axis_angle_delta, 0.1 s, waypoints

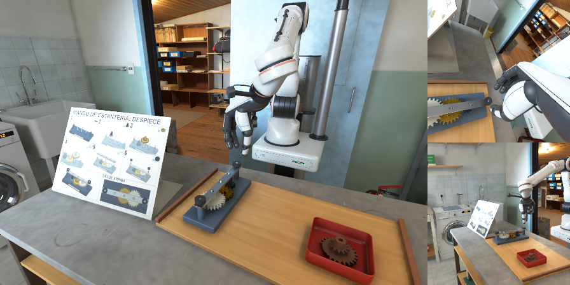R 490 -49 1014, 0 1 -100, -60 -80 -1, 45, tips 19 34 177, 34 99 178, 8 100 178, -14 57 86, -31 57 76. Base. Camera 1104 210 1306, -80 -46 -38, -49 87 -2

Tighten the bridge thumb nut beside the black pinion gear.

position: -1.3 0.1 5.6; rotation: -0.59 0.24 0.77 0.7; gripper: 8.0; thumb: 0.2 -1.8 0.0; index: 0.0 1.8 0.0; middle: 0.1 1.7 0.0; ring: 0.0 0.0 0.3; little: 0.1 -0.3 0.5
base: 0.0 0.0 0.1
